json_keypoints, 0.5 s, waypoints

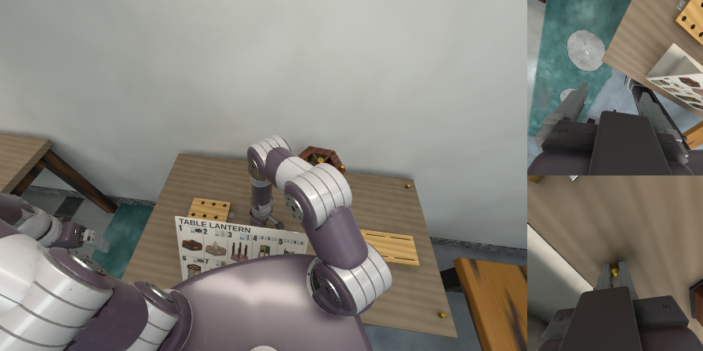R 368 -81 21, 1 0 -100, 75 -67 1, 16. L 280 420 311, -1 -1 -100, 0 -100 1, 94. Base. Camera 12 -13 920, 55 -12 -83, -21 -98 0
{"right": {"points": [366.4, -80.8, 140.5, 354.2, -68.8, 20.4, 380.8, -92.4, 20.6]}, "left": {"points": [280.6, 421.2, 430.8, 279.5, 363.4, 311.2, 279.6, 477.4, 310.4]}, "base": [0.0, 0.0, 0.000]}

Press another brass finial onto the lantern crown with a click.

{"right": {"points": [386.5, -105.8, 214.5, 381.1, -97.9, 94.4, 394.5, -112.8, 94.5]}, "left": {"points": [280.7, 421.2, 430.8, 279.6, 363.4, 311.1, 279.7, 477.4, 310.4]}, "base": [-0.2, -0.1, 0.000]}
